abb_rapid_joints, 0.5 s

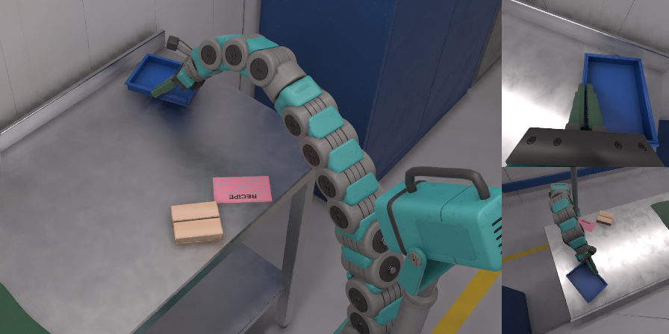R joints 15 9 -2 11 26 24 149, 759 -16 847, 65 23 -72, 34 -94 0, 3. Torso joints 178. Camera -257 958 2077, 41 -55 -73, -77 -64 5
MoveAbsJ [14.8,9.3,-2.4,10.7,26.3,23.7,149.5], vmax, fine, tool0;
g_MoveTo 3.3;
Set_torso [178.4];

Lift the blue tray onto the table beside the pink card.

MoveAbsJ [14.7,8.1,-2.3,12.0,26.2,23.1,149.0], vmax, fine, tool0;
g_MoveTo 0.0;
